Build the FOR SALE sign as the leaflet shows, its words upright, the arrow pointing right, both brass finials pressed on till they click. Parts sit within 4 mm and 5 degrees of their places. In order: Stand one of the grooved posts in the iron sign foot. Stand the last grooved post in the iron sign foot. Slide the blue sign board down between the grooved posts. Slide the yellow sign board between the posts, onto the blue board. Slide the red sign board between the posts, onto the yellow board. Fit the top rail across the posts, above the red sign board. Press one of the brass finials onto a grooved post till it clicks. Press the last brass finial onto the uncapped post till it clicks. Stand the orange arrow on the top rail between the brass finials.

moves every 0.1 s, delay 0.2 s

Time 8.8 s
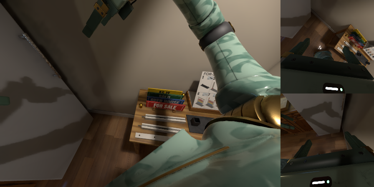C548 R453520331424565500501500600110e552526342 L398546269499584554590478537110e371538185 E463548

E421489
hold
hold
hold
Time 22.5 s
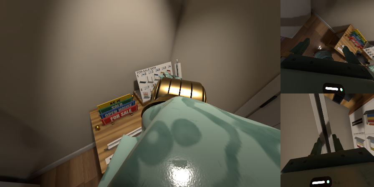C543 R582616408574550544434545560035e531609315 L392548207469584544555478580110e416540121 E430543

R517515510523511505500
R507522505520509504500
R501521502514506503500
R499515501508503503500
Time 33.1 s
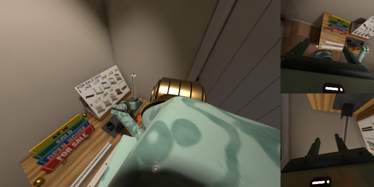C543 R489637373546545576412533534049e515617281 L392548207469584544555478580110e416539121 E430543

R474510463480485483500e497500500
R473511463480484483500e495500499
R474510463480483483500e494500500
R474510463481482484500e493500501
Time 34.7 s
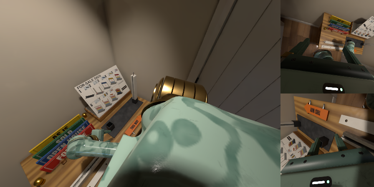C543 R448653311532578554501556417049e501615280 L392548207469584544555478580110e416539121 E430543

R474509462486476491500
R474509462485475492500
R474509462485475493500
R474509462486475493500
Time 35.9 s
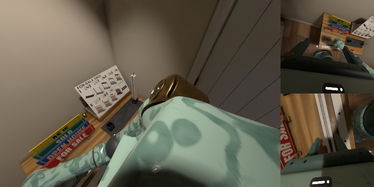C543 R420664270521592532584500446049e474604281 L392548207469584544555478580110e416540121 E430543

R504509504
R508519509
R510525513
R510525512
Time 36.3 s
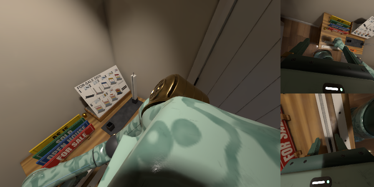C543 R420665270520593532584500446049e474604282 L392548207469584544555478580110e416539121 E430543

R507522509
R504518504
R501516502
R501514500
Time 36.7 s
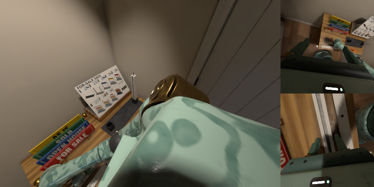C543 R424675275521593532584500446049e476605286 L392548207469584544555478580110e416539121 E430543

R500508500
hold
hold
R501500500500500500460
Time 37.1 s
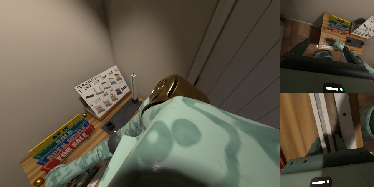C543 R424681276521593532584500446049e475604285 L392548207469584544555478580110e416539121 E430543

R501500500500500500460
R500500500500500500460
R500499500500500500490
R500499500500500500490
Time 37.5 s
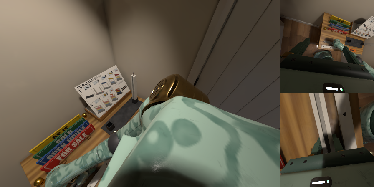C543 R424681276521593532584500446034e475604285 L392548207469584544555478580110e416539121 E430543

R500499500500500500490
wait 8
R501488499
R501475499
R501465501499500500500
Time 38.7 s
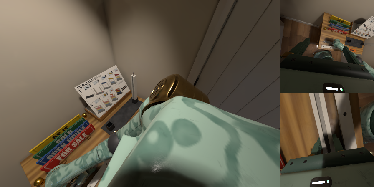C543 R424680275521593532584500446035e475604285 L392548207469584544555478580110e416539121 E430543

R502459503498500501500
R505457509495500503500
R508459515491500506500e526513511
R512464524485501509500
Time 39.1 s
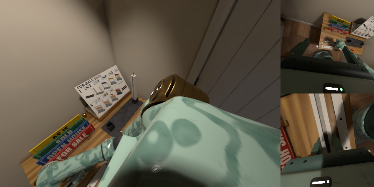C543 R424668275519594530584500446035e480607286 L392548207470584544555478580110e416539121 E430543

R515468531481501512500
R518470536478500514500
R518470537477500515500
R518469536477500515500
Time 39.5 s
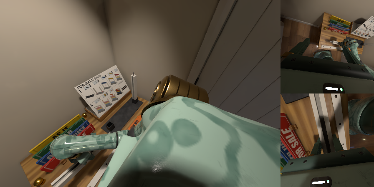C543 R430651286504600506584500446035e493612294 L392548207470584544555478580110e416539121 E430543

R518469535477500515500
R518469535477500515500e536495523
R518468536476500515500e532494519
R516469536477500515500e526493518
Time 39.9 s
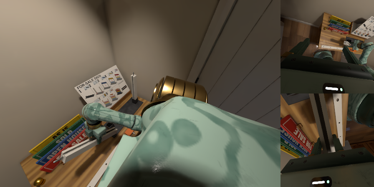C543 R437638301483595472584500446035e511613309 L392548207470584544555478580110e416539121 E430543

R513470538477500515500e520492518
R505476540477500516500e507492516
R497483542476500516500e495492516
R490491542478500515500e484492517
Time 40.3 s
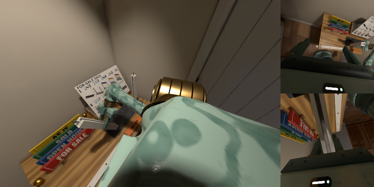C543 R443625316464574443584500446035e522610316 L392548207469584544555478580110e416539121 E430543

R486495539481500513500e477491518
R488498530485500509500e478491515
R491498520490501506500e483492511
R495499510495501503500
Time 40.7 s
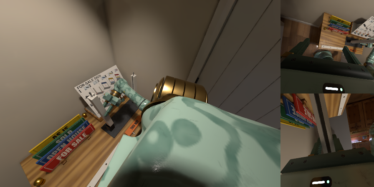C543 R438622333452544424585500447035e517606323 L392548207469584544555478580110e416539121 E430543

R498500503499500501500
R500500499
hold
R501500499
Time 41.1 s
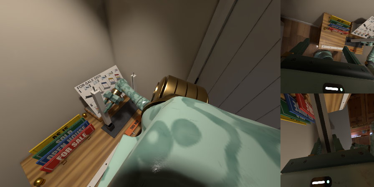C543 R436622337450537422584500446035e512604327 L392548207469584544555478580110e416539121 E430543

R501507499500499499500
R501514499
R501515499500500499500
R501513500500500499500
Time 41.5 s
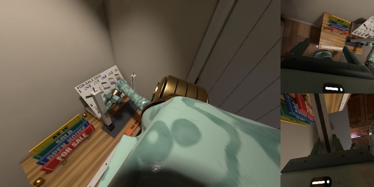C543 R437624337451538421585499447035e512604327 L392548207469584544555478580110e416539121 E430543

R501511500
R500512500
R500518500
R500522500
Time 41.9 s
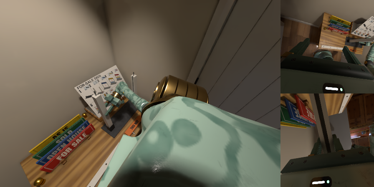C543 R437629337452538421585498447035e511605326 L392548207469584544555478580110e416539121 E430543

R500524499
R500522499
R500517499e490501496
R501512499
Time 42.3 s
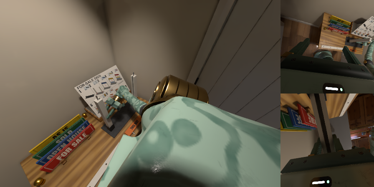C543 R437638337452538421585499447035e508605324 L392548207469584544555478580110e416539121 E430543

R500506499
hold
hold
hold
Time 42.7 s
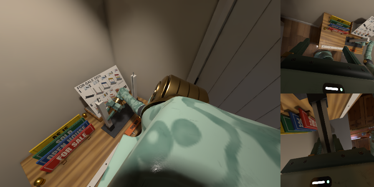C543 R437643337451538421585499447035e504605324 L392548207469584544555478580110e416540122 E430543

R500501499500500500527
R501499499
R500498500
hold
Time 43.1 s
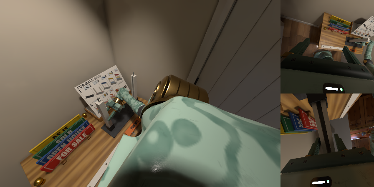C543 R437643337451538421585498447060e505605323 L392548207469584544555478580110e416539121 E430543

hold
hold
hold
hold
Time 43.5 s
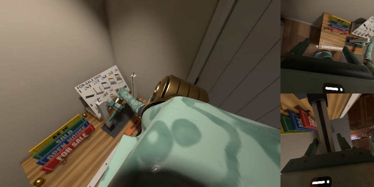C543 R437642337451538421585499447062e505605323 L392548207469584544555478580110e416539121 E430543

hold
hold
hold
hold
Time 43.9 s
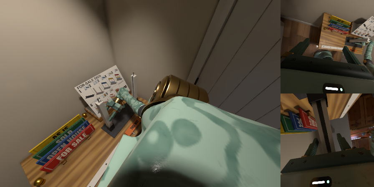C543 R437642337451538421585499447062e505605323 L392548207469584544555478580110e416539121 E430543

hold
hold
hold
hold
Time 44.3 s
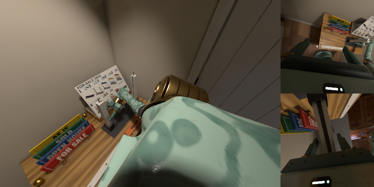C543 R437642337451538421585499447062e505605323 L392548207469584544555478580110e416539121 E430543

hold
hold
hold
hold
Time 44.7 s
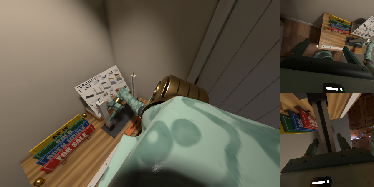C543 R437642337451538421585499447062e505605323 L392548207469584544555478580110e416539121 E430543

R506495509
R514490519
R522485524
R529485520
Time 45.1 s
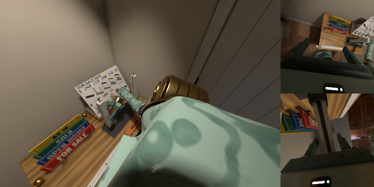C543 R438642338451538421585499447062e506605324 L392548207469584544555478580110e416539121 E430543

R538487502
R545492481e551512482
R548494468500500500500e555514472
R548495464e554509468
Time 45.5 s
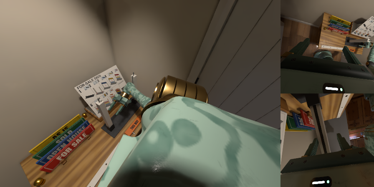C543 R449636345451538421585499447062e516603329 L392548207470584544555478580110e416539121 E430543

R545496462e550505466
R543498460e546502464
R542499458e543499461
R541500457e543493461
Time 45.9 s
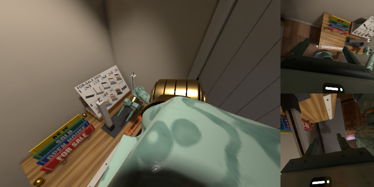C543 R468634331451539422584499446062e538607316 L392548207469584544555478580110e416539121 E430543

R539500459e541489464
R536501462
R527500471
R519500479
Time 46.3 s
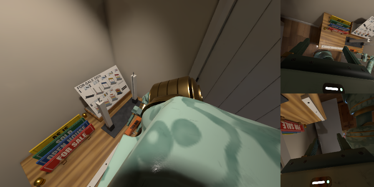C543 R487634312451538422585499447062e556605300 L392548207469584544555478580110e416539121 E430543

R510500489
R504500496
hold
hold
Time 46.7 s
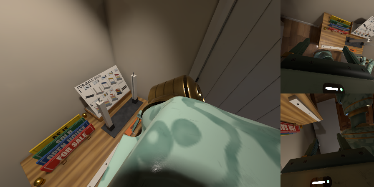C543 R494634305451538421585499447062e563602291 L392548207469584544555478580110e416539121 E430543

hold
hold
R500501500
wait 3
B501501504
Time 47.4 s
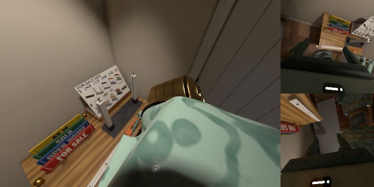C543 R494634305451538421585499447062e564602291 L392548207469584544555478580110e416539121 E430543

B502505514
B505511530
B507516546
B509520558
B510524567
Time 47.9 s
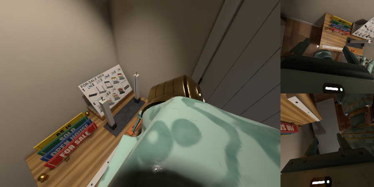C543 R494634304451538421585499447062e563602290 L392548207469584544555478580110e415539121 E430543

B510526572
B510527575
B510525572
B510522563
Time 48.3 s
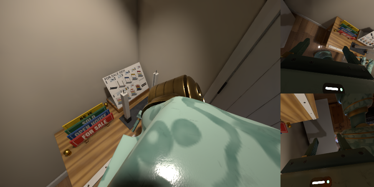C543 R494634304451538421585498447062e564602291 L392548207469584544555478580110e416539121 E430543

B508519553
B506514539
B504508524
hold
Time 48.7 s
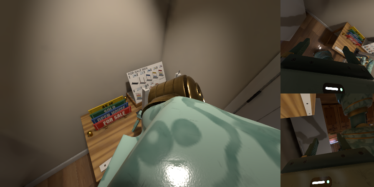C543 R494634305452538421585498447062e564602291 L392548207470584544555478580110e416539121 E430543

hold
hold
hold
hold
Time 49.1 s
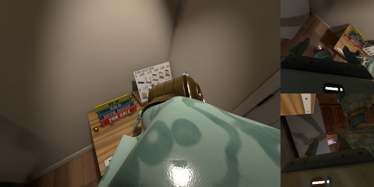C543 R494634305452538421585498447062e564602291 L392548207470584544555478580110e416539121 E430543

hold
hold
hold
hold
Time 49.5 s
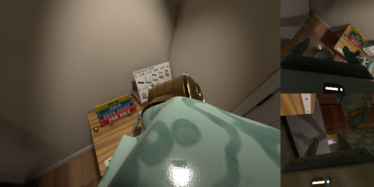C543 R494634305451538421585499447062e564602291 L392548207469584544555478580110e416539121 E430543

R504501491504500495475
R506502484508499489500
R502505493512500483500
R494509511514500479500
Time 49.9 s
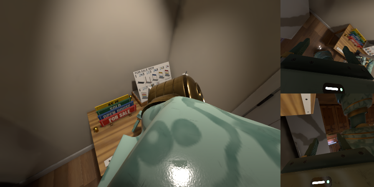C543 R494634304452538421585498447062e564601290 L392548207469584544555478580110e416539121 E430543

R485511530516500477500e487505538
R479512542518501476500e479504553
R476512548519502476500e473501559
R475512549519502477500e468496561
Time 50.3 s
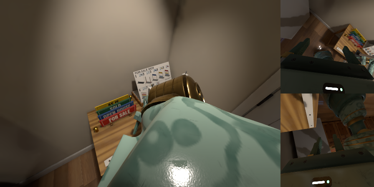C543 R492637307468566432583484446037e563601295 L392548207469584544555478580110e416539121 E430543

R475511550520503478500e464493557
R476510550521503478500e460490552
R475510550522503479500e456489546
R475509550523503480500e452489538
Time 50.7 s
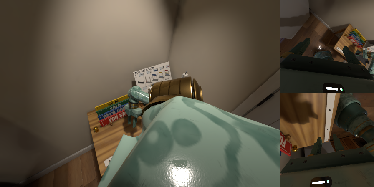C543 R483642324490587451575475439037e550600320 L392548207469584544555478580110e416539121 E430543

R476508551524504481500e449491528
R476507551524504482500e448490522
R475508551524504483500e445491516
R475507550525503484500e443496505
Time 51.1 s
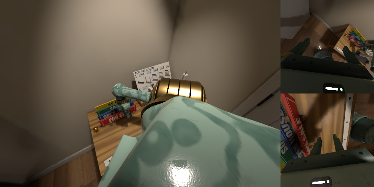C543 R472647348520597485563476426037e531596336 L392548207469584544555478580110e416539121 E430543

R476506546524502485500
R477504541522502486500
R482503531517501490500
R487502522513500493500
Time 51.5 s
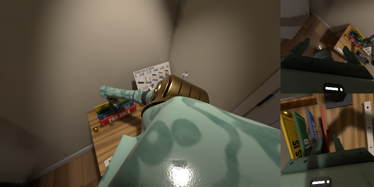C543 R462650369542589517555490417037e507593339 L392548207469584544555478580110e416539121 E430543

R493502511507500496500
hold
hold
hold
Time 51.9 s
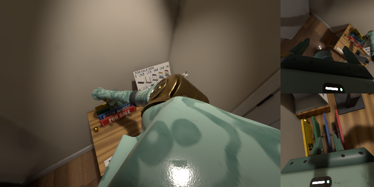C543 R456650380553579532552500415037e493591337 L392548207469584544555478580110e416539121 E430543

hold
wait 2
R501500499
hold
hold
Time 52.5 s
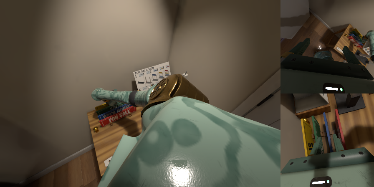C543 R456651379553579532552500415037e493591337 L392548207469584544555478580110e416540121 E430543

hold
R504509502
R508518504
R511522505501499500500
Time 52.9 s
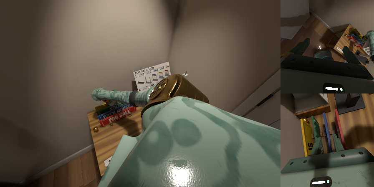C543 R456651379553579532552500415037e493591337 L392548207469584544555478580110e416540121 E430543

R510522504
R507520502
R503517501
R501515500
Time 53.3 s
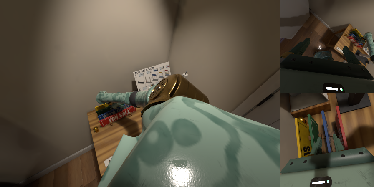C543 R460660381553578533553500415037e493592336 L392548207469584544555478580110e416540121 E430543

R500512500
R500507500
hold
hold
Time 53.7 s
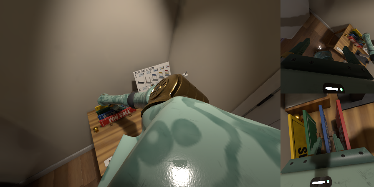C543 R461666381553578533553500415037e491592335 L392548207469584544555478580110e416539121 E430543

R500500500500500500463
hold
hold
hold
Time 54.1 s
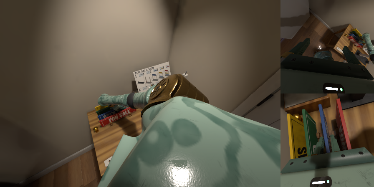C543 R461667382553578533553500415009e490592334 L392548207469584544555478580110e416540121 E430543

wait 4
R500499500
hold
hold
R500487500
R500474500
R501461501
R502455500
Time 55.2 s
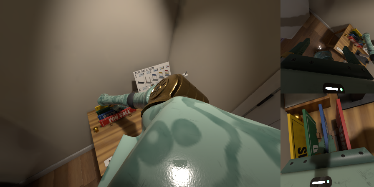C543 R461665381553578533553500415008e491592335 L392548207469584544555478580110e416539121 E430543

R502451500
R501450500e509496508
R500448501e507485516
R498446501e508462533
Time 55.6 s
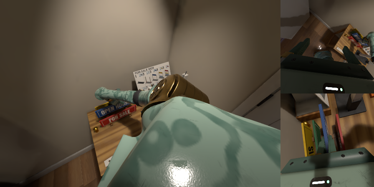C543 R461648381552579533553500416008e499592339 L392548207469584544555478580110e416540121 E430543

R498443501500500500500e508440543
R501443501e506432539
R503445500e504435529
R503449499e503444520
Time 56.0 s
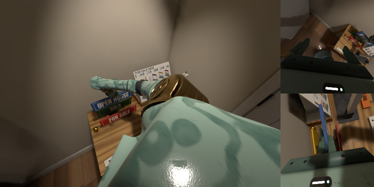C543 R460626381552578535554501416008e502577350 L392548207470584544555478580110e416539121 E430543

R503458500e502458512
R502469500e501469507
R501483500
hold
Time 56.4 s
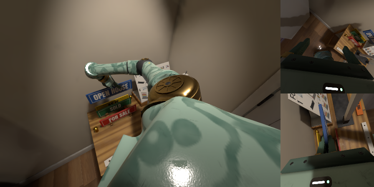C543 R461606382552578534554501416008e504555359 L392548207469584544555478580110e416539121 E430543

hold
hold
hold
B497497493
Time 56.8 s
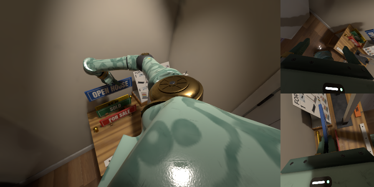C543 R461602381553578533553500415008e504551360 L392548207469584544555478580110e416539121 E430543

B490492480
R502499501 B482485463
B475479449
B470475438
